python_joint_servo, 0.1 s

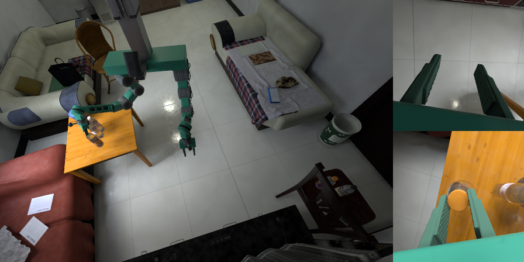R joints 44 -15 72 71 131 133 131, 376 -605 826, 27 -28 -92, -70 -72 1, 30. L joints 4 28 14 91 125 141 125, 608 285 825, 39 3 -92, 7 -100 0, 57. Torso joints 78. Base. Camera 1103 441 1990, -51 -8 -86, 1 100 -9
right.servo_j([0.773, -0.263, 1.253, 1.243, 2.280, 2.318, 2.283])
right.gripper.move(0.030)
left.servo_j([0.078, 0.488, 0.242, 1.581, 2.190, 2.454, 2.185])
left.gripper.move(0.057)
torso.move(0.078)
base.move(0.000, 0.000, 0.000)

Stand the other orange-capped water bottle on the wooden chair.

right.servo_j([0.679, -0.409, 1.306, 1.360, 2.251, 2.361, 2.252])
right.gripper.move(0.000)
left.servo_j([0.078, 0.486, 0.240, 1.582, 2.195, 2.448, 2.190])
torso.move(0.080)
